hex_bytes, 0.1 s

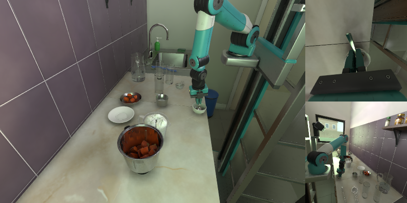R 271 507 742, 19 98 11, 98 -19 -4, 5. Camera 568, 0 57 82, 100 1 0

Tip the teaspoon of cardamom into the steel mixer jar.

7F27CD7F77F17F97E5FFF
